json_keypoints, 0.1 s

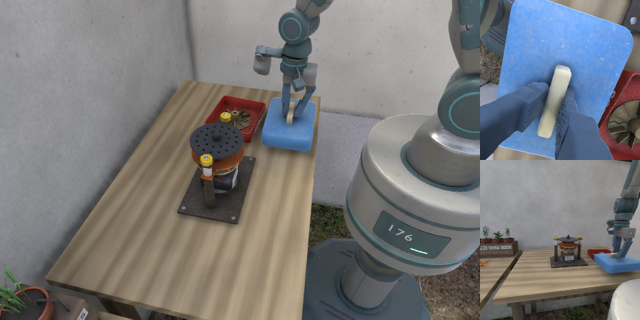R 3 -396 93, 0 1 -100, 32 -95 -1, 15. Base. Camera 711 -124 620, -61 -38 -69, -52 85 0
{"arm": {"points": [3.4, -397.0, 212.9, -2.1, -379.8, 93.0, 8.9, -412.9, 92.8]}, "base": [0.0, 0.0, 0.000]}

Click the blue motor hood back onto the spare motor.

{"arm": {"points": [14.5, -399.4, 271.0, 11.4, -389.1, 151.1, 17.7, -408.2, 150.9]}, "base": [-0.1, -0.1, 0.000]}
